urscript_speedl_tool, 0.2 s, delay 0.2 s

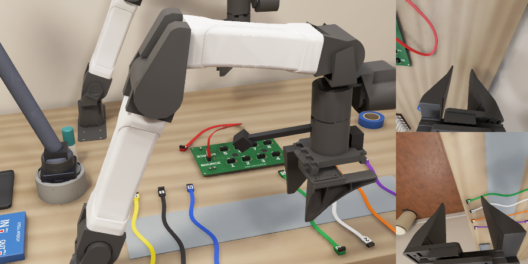R 150 505 696, 4 100 -1, -20 2 98, 75. L 46 514 1277, -1 100 0, -16 0 99, 36. Camera 630, -1 48 88, 100 2 0

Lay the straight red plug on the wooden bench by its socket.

speedl(in_tool([0.000, 0.000, 0.000, 0.00, 0.00, 0.00]), a=5) # right
rq_move(0) # right
speedl(in_tool([0.101, -0.205, -0.009, -0.04, -0.65, -0.15]), a=5) # left
rq_move(133) # left
